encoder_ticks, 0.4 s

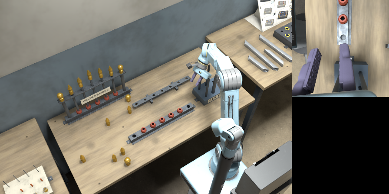R joints 22 21 -2 95 -3 106 15, 487 -80 246, -10 59 -80, 98 18 0, 30. Torso joints 370. Base. Camera -380 672 1562, 55 -28 -79, -52 -85 -6
2299,2284,2026,3133,2016,3250,2214,30,370,0,0,2048

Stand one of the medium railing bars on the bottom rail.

2379,2307,1980,3025,1945,3325,2192,30,370,0,0,2048
